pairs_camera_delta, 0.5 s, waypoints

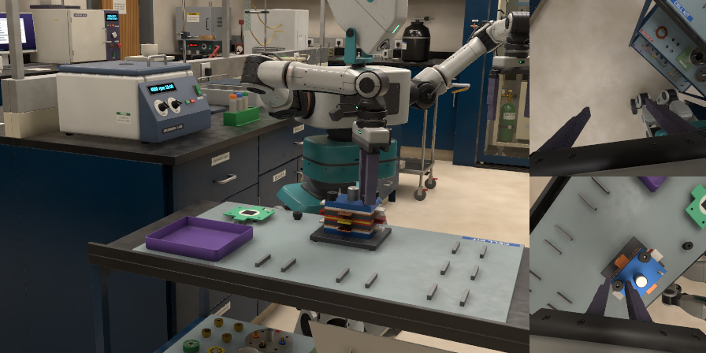R 236 47 1467, -1 97 24, -14 -24 96, 33. L 713 -180 1853, -1 97 24, -92 9 -39, 128. Base. Camera 521, 1 -97 -24

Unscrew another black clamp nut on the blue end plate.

R: position x=+0 y=+0 z=+0 rotation rx=-0.2 ry=+17.1 rz=+4.2 grip=-19 | L: position x=+0 y=+0 z=+0 | base forward=+0 left=+0 turn_left=+0.0
